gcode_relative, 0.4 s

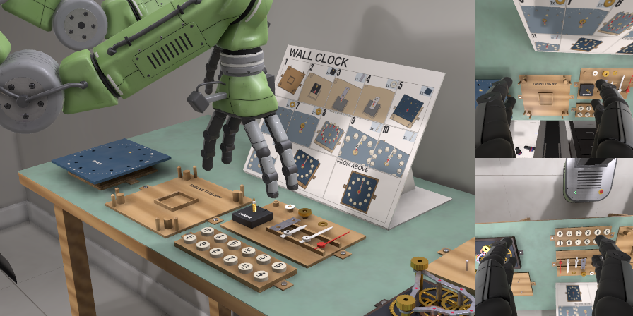R 348 -349 206, 0 0 -100, 0 100 0, 126, tips 18 -74 147, 18 74 147, -18 74 147, -18 -74 147. L 612 0 206, 0 0 -100, 0 -100 0, 126, tips 18 74 147, 18 -74 147, -18 -74 147, -18 74 147. Base. Camera -254 -1103 588, 57 74 -35, 78 -63 -6

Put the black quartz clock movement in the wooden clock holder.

T1 G91 G1 X-0.5 Y0.6 Z0.5
T2 G91 G1 X-0.2 Y0.5 Z0.1
M100 (base) 20.6 -22.4 1.2
